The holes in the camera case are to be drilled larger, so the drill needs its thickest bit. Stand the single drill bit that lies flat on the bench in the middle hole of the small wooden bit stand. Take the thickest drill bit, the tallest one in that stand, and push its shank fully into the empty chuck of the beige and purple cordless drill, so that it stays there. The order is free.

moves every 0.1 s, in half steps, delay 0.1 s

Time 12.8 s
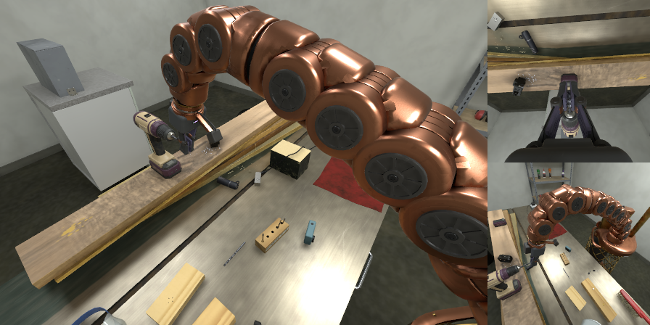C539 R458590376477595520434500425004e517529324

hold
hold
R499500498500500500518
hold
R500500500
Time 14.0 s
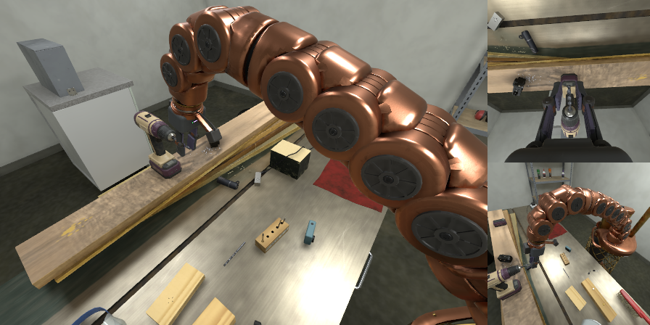C539 R459590375477595520434500425024e517528323

R535498469
R540498463500502500500
R545504455496510498500
R544508451494520499496
R542518448493530497500
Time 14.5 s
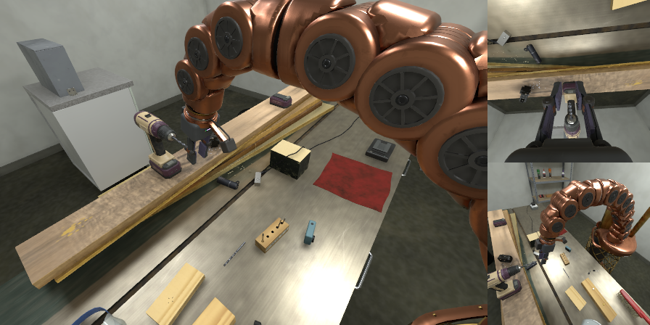C539 R469592365478595520429498430024e526517314

R535524448492536498500
R528536448489538498500
R524540450489538498500e493502461
R518542452491538497500
R518550452491538497500
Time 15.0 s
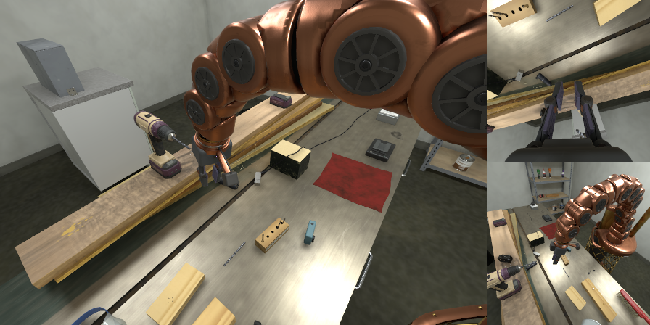C539 R477601352486597520409495458020e526515303

R512550453490538499500
R512550456490538499500
R509554460490538499500
R508556461492538498500
R507558464490538499500
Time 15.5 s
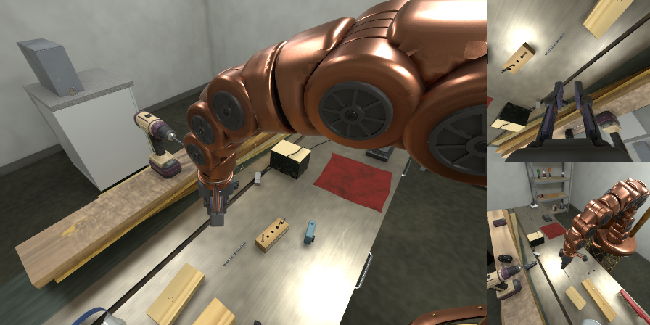C539 R480615341492598516401493492020e522520297

R505562465490538499500
R506564469490538499500
R504564473492538498500
R502564477492538498500
R501564480491538501500
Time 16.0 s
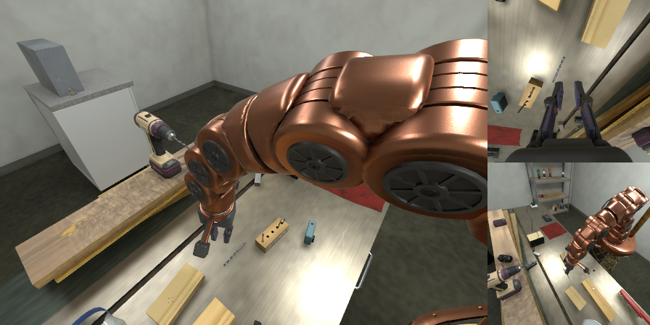C539 R481632333498600509404496528020e515530296

R502560484491538501500
R502554489491538501500
R500546493493536500500
R501536497493534500500
R499524498493526500500
